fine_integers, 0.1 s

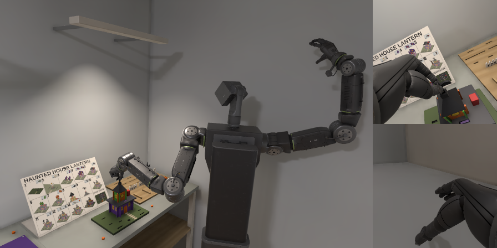R 126 -361 960, 96 28 -6, -8 45 89, 81, tips 13 -10 103, 18 89 104, 3 90 105, -11 90 102, -24 88 86. L 38 602 226, 31 -1 -95, -37 -92 -12, 0, tips 13 -33 105, 14 -46 106, 5 -37 56, -8 -35 50, -18 -34 45. Base. Camera -1123 108 818, 97 11 -21, 12 -99 6
12608,-36139,95973,6893,15959,10503,8060,1256,-1037,10329,1773,8910,10423,331,8974,10524,-1055,9004,10213,-2368,8793,8571,3849,60152,22594,-29873,6056,-4794,0,1264,-3339,10455,1355,-4583,10582,538,-3657,5639,-808,-3486,4977,-1799,-3407,4502,0,0,0

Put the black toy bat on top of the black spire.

12604,-36127,95973,6898,15974,10497,8060,1252,-1034,10329,1776,8898,10428,330,8961,10529,-1056,8989,10218,-2367,8783,8577,3827,60167,21715,-29840,6012,-4796,0,1360,-3987,10244,1453,-3930,10372,533,-3653,5678,-811,-3496,4966,-1777,-3410,4493,-6,27,1
